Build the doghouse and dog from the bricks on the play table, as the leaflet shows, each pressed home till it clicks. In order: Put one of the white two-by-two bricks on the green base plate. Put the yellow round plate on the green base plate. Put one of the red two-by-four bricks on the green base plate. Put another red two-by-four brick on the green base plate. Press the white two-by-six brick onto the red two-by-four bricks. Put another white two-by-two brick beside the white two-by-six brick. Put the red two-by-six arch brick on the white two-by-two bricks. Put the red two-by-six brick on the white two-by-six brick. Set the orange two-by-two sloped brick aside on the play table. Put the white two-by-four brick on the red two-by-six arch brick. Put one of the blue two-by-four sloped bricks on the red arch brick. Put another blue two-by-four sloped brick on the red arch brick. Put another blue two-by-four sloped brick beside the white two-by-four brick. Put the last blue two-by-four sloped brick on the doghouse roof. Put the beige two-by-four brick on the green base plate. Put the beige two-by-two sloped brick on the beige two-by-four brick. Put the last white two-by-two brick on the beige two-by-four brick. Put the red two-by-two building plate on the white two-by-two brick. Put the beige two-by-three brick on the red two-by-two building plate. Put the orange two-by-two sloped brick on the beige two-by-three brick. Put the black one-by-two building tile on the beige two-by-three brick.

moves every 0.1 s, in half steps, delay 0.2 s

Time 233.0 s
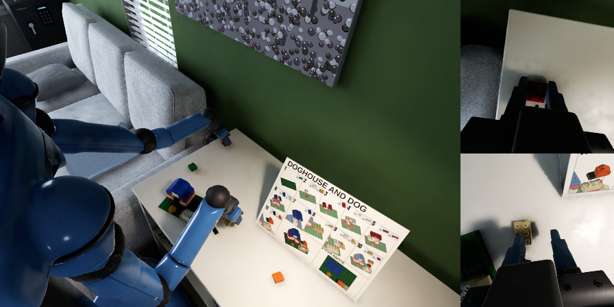C546 R501729391521594526579500438041e444708319 L493743510532591527563500422031e417675440

hold
R500498500 L500498500
R498492499e499490497 L500492500e500490500
R500478500e499476497 L500478500e500476500
R500464500e500464500 L500464500e500464500
R499454497e502460501 L498452499e498462499
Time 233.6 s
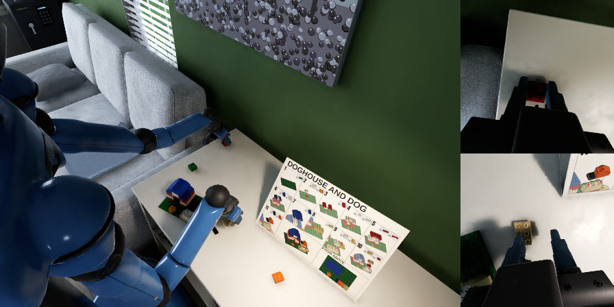C546 R501727392521594526579500438041e444705319 L493741510532591527563500422031e417673440

R498448499e502458504 L498446499e499462497
R500454500e502458501 L500454500e500460500
R500458500e500460500 L502458501e500458500
R500460500e500460500 L500460500e500460500
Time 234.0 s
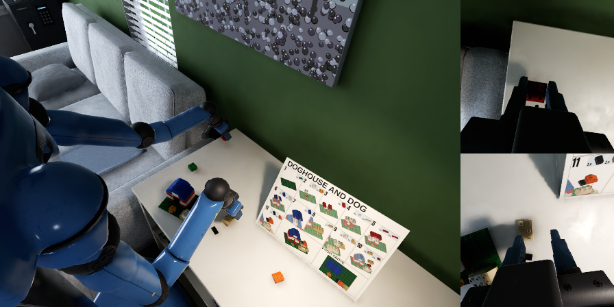C546 R501717392521594526579500438041e444696320 L493731510532591527563500422031e417664440

R500462500e500460500 L500462500e500460500
R500462500e500460500 L500462500e500460500
R500460500e500460500 L500458500e500460500
R500460500e500460500 L500460500e500460500
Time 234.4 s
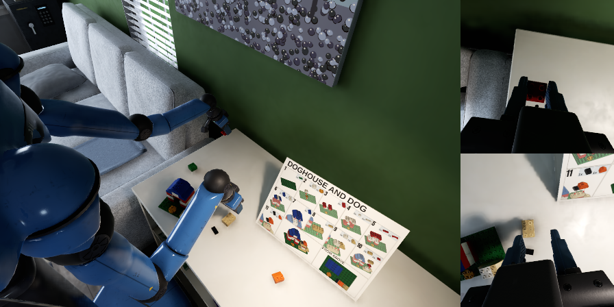C546 R501708392521594526579500438041e444687320 L493722510532591527563500422031e417655440

R500464500e499460497 L498466499e500460500
R500476500e496464495 L500476500e502460501
R498490499e496480495 L500488500e502478501
hold
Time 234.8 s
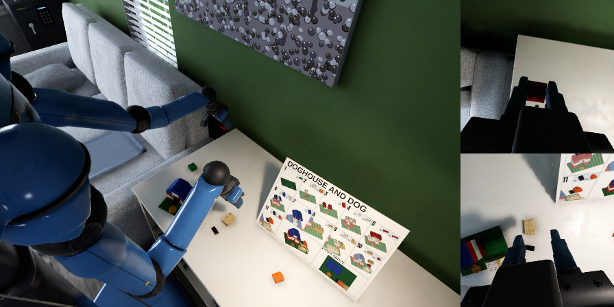C546 R501700392521594526579500438041e444679320 L493714510533591527563500422031e417646440

hold
hold
hold
R497522505500502500506 L492500474499506502500
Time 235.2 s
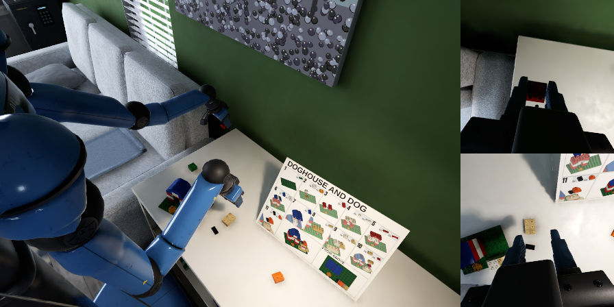C546 R501700392521594526579500438041e444678319 L493713510532591527563500422031e417646440

R495550513499504502500 L484502447500514504500
R492576518499506502500 L477504420500524504500
R492592523499508502500 L470504400497530505500
R490594522499508502500 L464506390497534505500
